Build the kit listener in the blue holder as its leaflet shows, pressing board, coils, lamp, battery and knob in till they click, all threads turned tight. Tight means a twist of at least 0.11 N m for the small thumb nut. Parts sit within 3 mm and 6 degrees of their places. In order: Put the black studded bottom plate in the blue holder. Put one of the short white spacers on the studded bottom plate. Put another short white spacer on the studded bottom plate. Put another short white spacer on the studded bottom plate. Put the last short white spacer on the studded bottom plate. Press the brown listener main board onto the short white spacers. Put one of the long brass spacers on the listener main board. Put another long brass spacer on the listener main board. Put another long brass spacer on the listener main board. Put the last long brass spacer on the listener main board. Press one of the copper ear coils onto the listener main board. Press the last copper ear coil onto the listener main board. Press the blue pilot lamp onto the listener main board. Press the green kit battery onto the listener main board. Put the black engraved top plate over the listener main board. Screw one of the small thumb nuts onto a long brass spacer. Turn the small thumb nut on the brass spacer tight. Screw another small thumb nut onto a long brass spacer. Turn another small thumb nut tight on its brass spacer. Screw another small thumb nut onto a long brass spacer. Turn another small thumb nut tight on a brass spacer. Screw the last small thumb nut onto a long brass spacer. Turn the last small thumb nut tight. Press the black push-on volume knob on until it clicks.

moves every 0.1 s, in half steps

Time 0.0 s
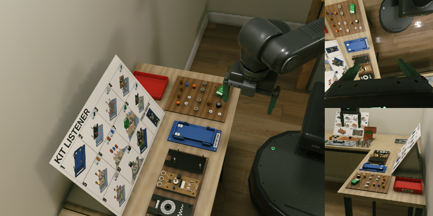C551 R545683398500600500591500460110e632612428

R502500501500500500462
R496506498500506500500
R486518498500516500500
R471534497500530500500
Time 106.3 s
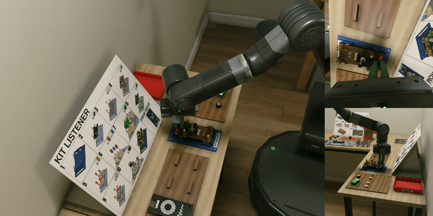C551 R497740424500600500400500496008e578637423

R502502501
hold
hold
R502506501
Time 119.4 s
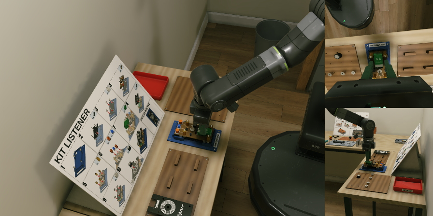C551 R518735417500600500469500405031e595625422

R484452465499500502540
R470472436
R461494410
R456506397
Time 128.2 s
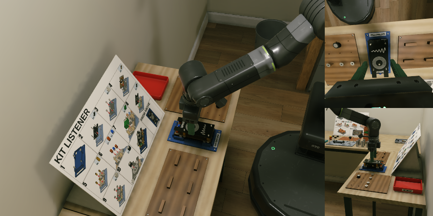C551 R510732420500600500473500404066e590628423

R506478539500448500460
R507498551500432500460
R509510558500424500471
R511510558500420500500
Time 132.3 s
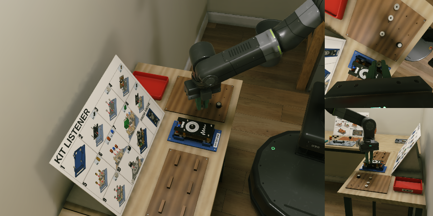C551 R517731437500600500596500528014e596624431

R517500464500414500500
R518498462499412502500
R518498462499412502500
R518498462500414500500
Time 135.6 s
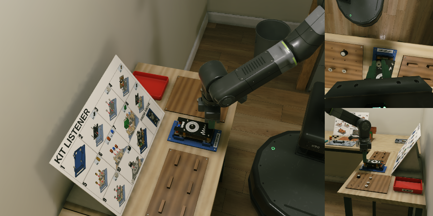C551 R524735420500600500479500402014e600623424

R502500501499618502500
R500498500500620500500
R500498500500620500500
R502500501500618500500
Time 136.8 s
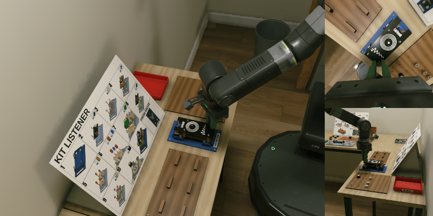C551 R524735421500600500452500588014e600622424

hold
hold
R503500499500502500510
R503498499500502500507
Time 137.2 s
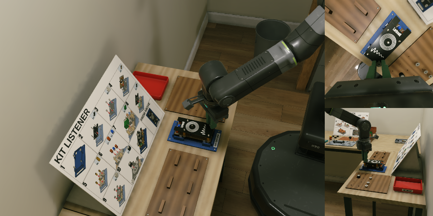C551 R524735420500600500454500589014e600622424

hold
hold
hold
hold
R500500500500490500500
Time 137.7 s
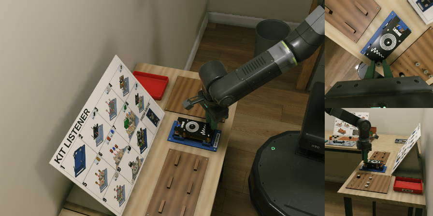C551 R524735420500600500453500589021e600622424

R500500500500450500500
R502500501500406500500
R504498502499386502500
R503498499499382502500
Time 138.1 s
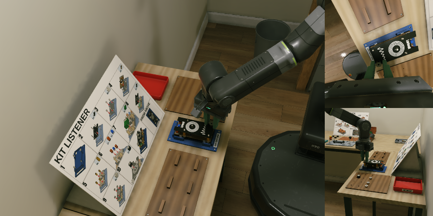C551 R524735420500600500412500547021e600622424

R503498499500380500500
R502498501500380500500
R502498501500382500500
R502498501500382500500
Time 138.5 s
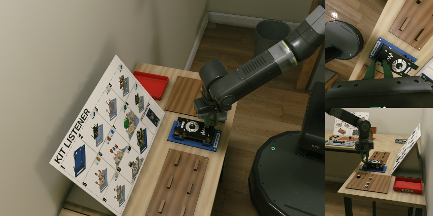C551 R524735420500600500408500461021e600622424

R503500499500382500500
R502500501500382500500
R502498501500380500500
R500498500500380500500
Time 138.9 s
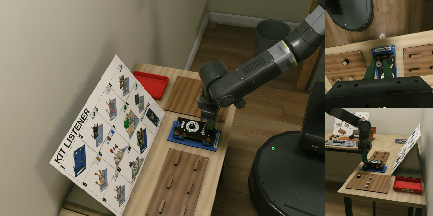C551 R524735420500600500474500404021e600622424

R503498499500382500500
R503500499502382501500
R502498501502382501500
R502498501500380500500
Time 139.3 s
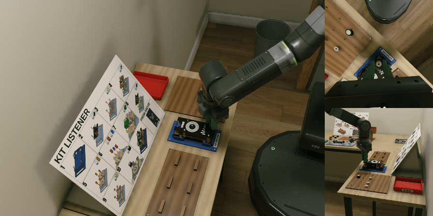C551 R524735420500600500559500419021e600622424

R502498501500380500500
R502500501500382500500
R503500499500382500500
R503498499500382500500
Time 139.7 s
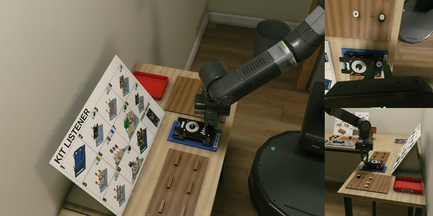C551 R524735420500600500600500496021e600623424

R502498501500382500500
R502498501500380500500
R502498501500380500500
R503498499499382502500
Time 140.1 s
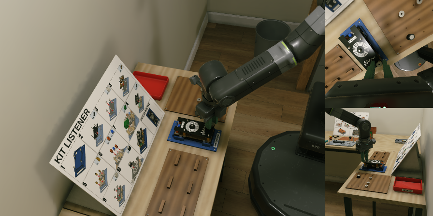C551 R524735420500600500565500576021e600623424

R502500501499382502500
R502500501500390500479
R502498501500430500500
hold
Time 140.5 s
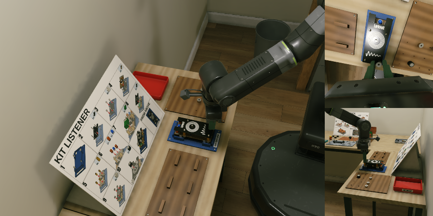C551 R524735420500600500497500600021e600622424

hold
R501498498500500500500
hold
R502500501500508500500
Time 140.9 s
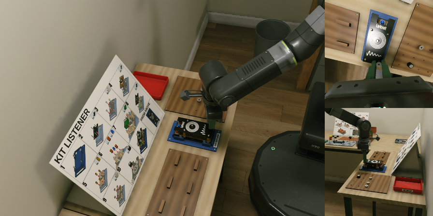C551 R524735420500600500495500600015e600622424

R502500501500550500500
R502498501500596500500
R502498501500616500500
R503498499500618500500
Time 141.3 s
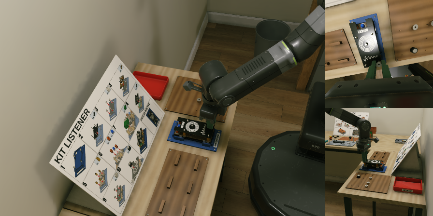C551 R524735420500600500552500585015e600622424

R503498499500618500500
R503500499500618500500
R502500501500618500500
R502498501500618500500
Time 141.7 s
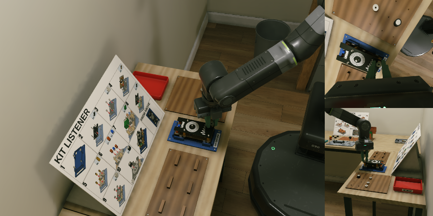C551 R524735420500600500599500513015e600622424

R500498500500620500500
R501498498500620500500
R501500498500618500500
R500500500500618500500
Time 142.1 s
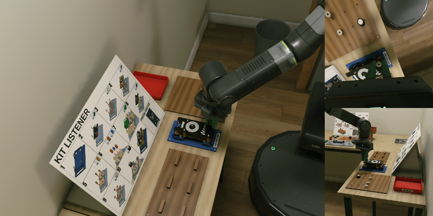C551 R524735420500600500572500430015e600623424

R500500500499620502500
R500500500499620502500
R500498500500618500500
R500498500500618500500
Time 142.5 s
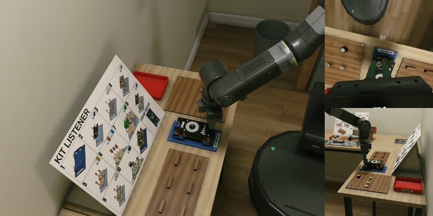C551 R524735420500600500501500400015e600623424

R500500500500618500500
R500500500499620502500
R500500500499620502500
R500498500500618500500
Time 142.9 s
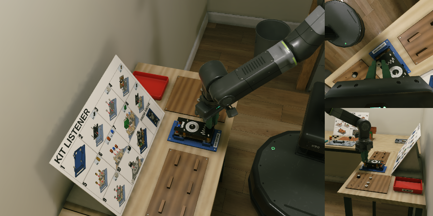C551 R524735420500600500416500446015e600623424

R500498500500618500500
R502500501502620501500
R502500501502620501500
R502498501500618500500
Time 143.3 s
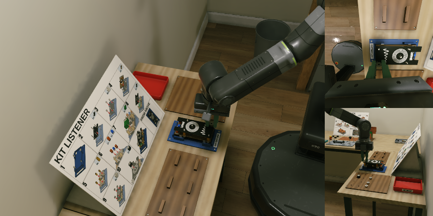C551 R524735420500600500402500522015e599623424

R502498501500618500500
R503500499502610501500
R503500499502568501500
R503498499500524500500
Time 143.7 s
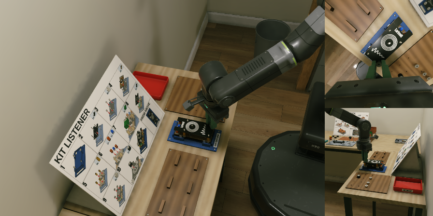C551 R524735420500600500449500586015e599623424

hold
hold
R502498501499500502510
R502498501499500502507
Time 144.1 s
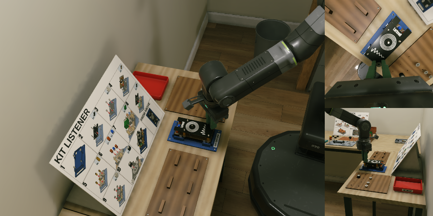C551 R524735420500600500453500588015e600622424

R502498501500500500500
hold
R502500501500492500500
R502500501500450500500
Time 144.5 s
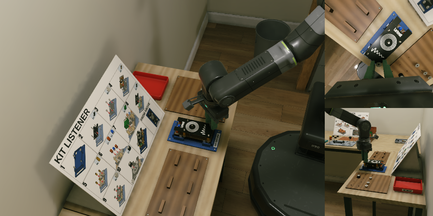C551 R524735420500600500451500587022e600623424

R503498499500406500500
R503498499500386500500
R502498501500382500500
R502498501500380500500
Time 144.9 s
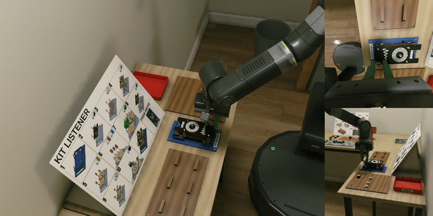C551 R524735420500600500401500516022e600623424

R502498501500380500500
R503500499500382500500
R501500498500382500500
R502498501500382500500
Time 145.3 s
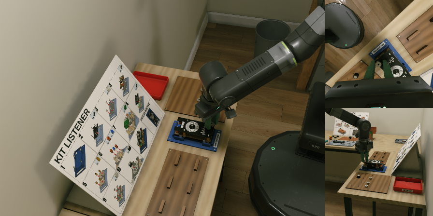C551 R524735420500600500426500432022e600623424

R502498501500382500500
R502498501500380500500
R502498501500380500500
R502498501500382500500
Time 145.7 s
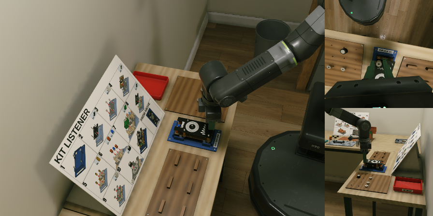C551 R524735421500600500507500400022e600622424

R503500499500382500500
R503500499500382500500
R502498501500382500500
R502498501500380500500
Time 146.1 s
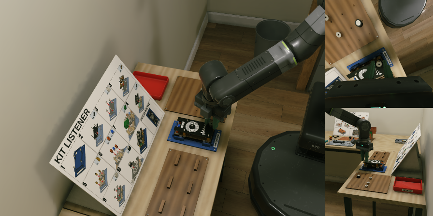C551 R524735420500600500582500443022e600622424

R502498501500380500500
R503498499500382500500
R503498499500382500500
R502500501500382500500
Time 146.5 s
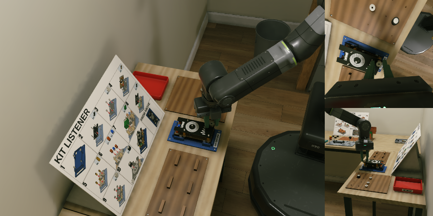C551 R524735420500600500596500529022e600623424

R502500501499380502500
R502498501499380502500
R502498501500382500500
R500498500500382500500
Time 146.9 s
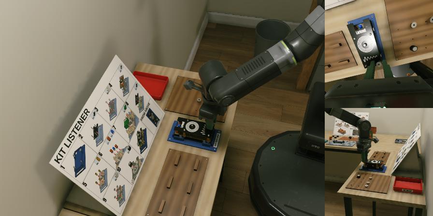C551 R524735420500600500537500593022e600623424

R501500498500390500478
R503500499499432502500
R502498501499476502500
R502498501500496500500
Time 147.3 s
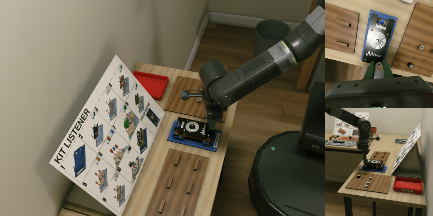C551 R524735420500600500496500600016e600622424

hold
hold
R502498501500508500500
R502498501500550500500
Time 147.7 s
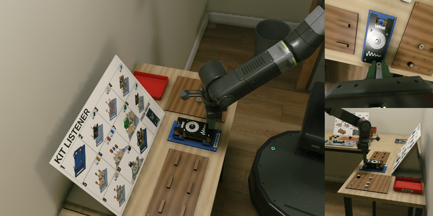C551 R524735420500600500503500600014e599623424

R502500501500594500500
R503500499500614500500
R503498499500618500500
R503498499500620500500
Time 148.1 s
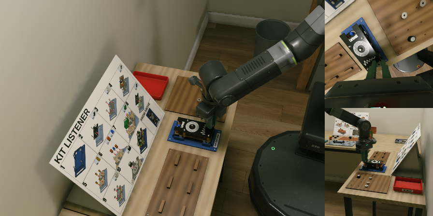C551 R524735420500600500577500564014e600623424

R503500499500620500500
R503500499500618500500
R503500499500618500500
R501500498500620500500
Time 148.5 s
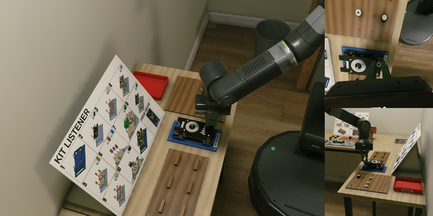C551 R524735421500600500598500479014e600622424

R501500498500620500500
R501500498500618500500
R500500500500618500500
R500500500498618499500
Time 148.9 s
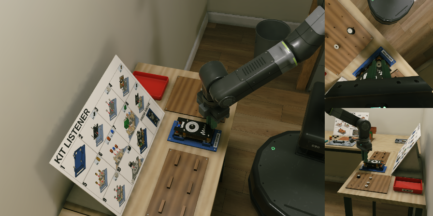C551 R524735420500600500545500411014e600623424

R500500500499618502500
R500500500499620502500
R500498500500620500500
R500498500500618500500
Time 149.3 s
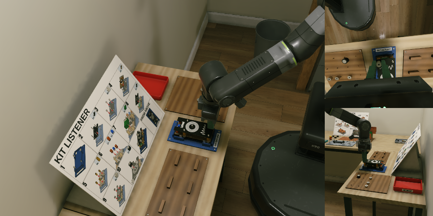C551 R524735420501600500458500409014e600623424

R500500500500618500500
R500500500499620502500
R502500501502620501500
R502498501502618501500
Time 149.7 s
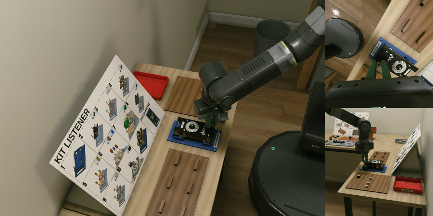C551 R524735420500600500406500466014e599623424

R502498501500618500500
R502500501499620502500
R502500501499620502500
R502498501500618500500
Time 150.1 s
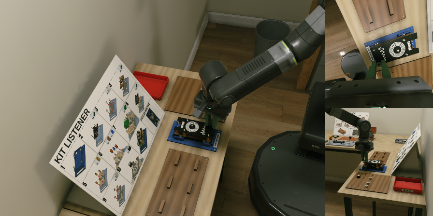C551 R524735420500600500421500562014e600622424

R502498501500610500500
R502498501500570500500
hold
hold
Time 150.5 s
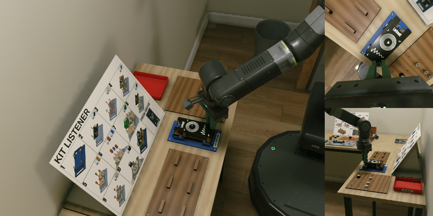C551 R524735420500600500453500588014e600623424

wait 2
R503500499502500501510
R503500499502500501507
R502498501500500500500
hold
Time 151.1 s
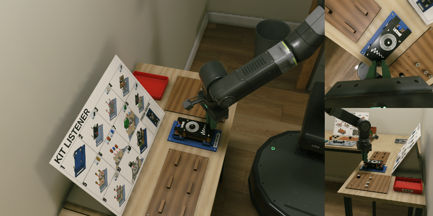C551 R524735420500600500453500588014e600623424

hold
hold
R503500499500474500500
R503500499500426500500
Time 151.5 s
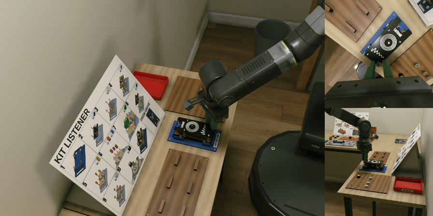C551 R524735420500600500446500584021e599623424

R503498499500392500500
R502498501500382500500
R502498501500382500500
R502498501500382500500
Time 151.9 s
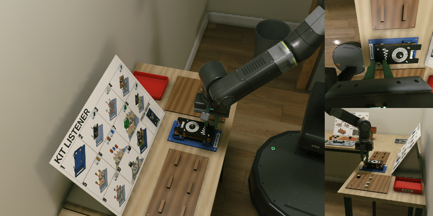C551 R524735420500600500401500516021e600623424

R502498501500380500500
R502500501500380500500
R503500499500382500500
R503498499500382500500
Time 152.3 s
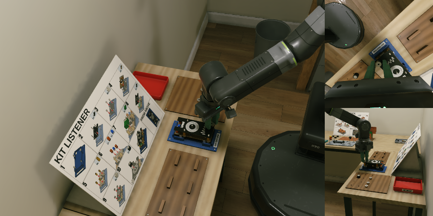C551 R524735420500600500426500432021e600623424

R500498500500382500500
R500498500500382500500
R502498501500380500500
R504498500500380500500
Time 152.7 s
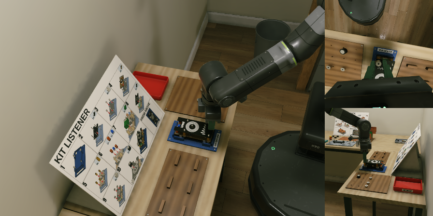C551 R524735420500600500507500400021e600623424

R503500499500382500500
R502500501500382500500
R502498501500382500500
R502498501500382500500
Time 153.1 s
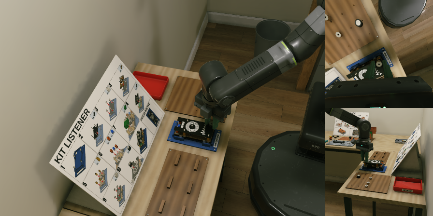C551 R524735420500600500575500434021e600623424

R502498501500380500500
R502500501500380500500
R503500499499382502500
R503498499499382502500
